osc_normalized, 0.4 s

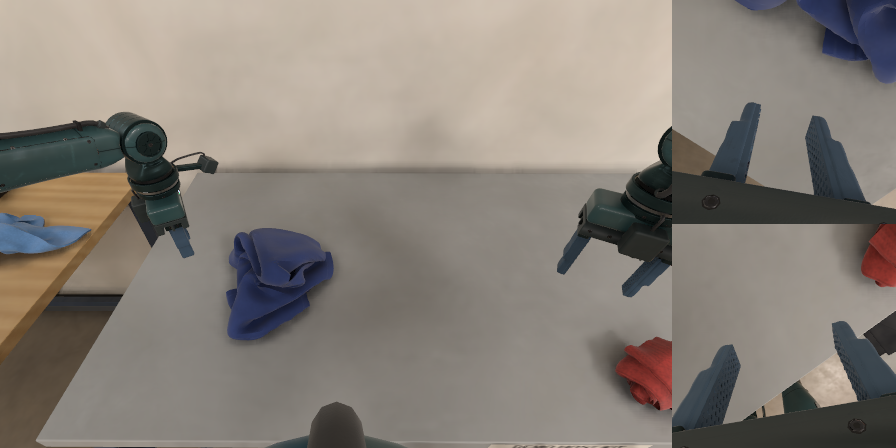R 411 -371 376, 0 0 -100, -50 -87 0, 70. L 536 279 317, 1 -1 -100, -89 -46 0, 36. Base. Head 0 41. Camera 114 0 734, 75 0 -66, 0 -100 0

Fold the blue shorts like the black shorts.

[0.000, 0.000, 0.000, 0.000, 0.000, 0.000, -0.28, 0.000, -0.002, 0.000, 0.000, 0.000, 0.000, 0.35, 0.056, 0.388, -0.005, 0.000, 0.000]
